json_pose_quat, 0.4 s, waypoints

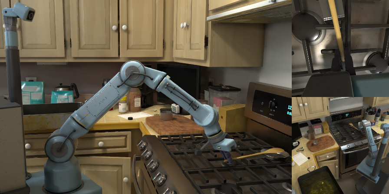R 565 -425 964, 34 -32 -88, -29 -93 22, 9. Base. Camera -366 -1123 1390, 59 79 -16, 80 -60 0
{"arm": {"position": [0.565, -0.425, 0.964], "rotation": [0.141, 0.963, -0.124, 0.194], "gripper": 0.009}, "base": [0.000, 0.000, 0.000]}

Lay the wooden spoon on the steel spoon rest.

{"arm": {"gripper": 0.036}}
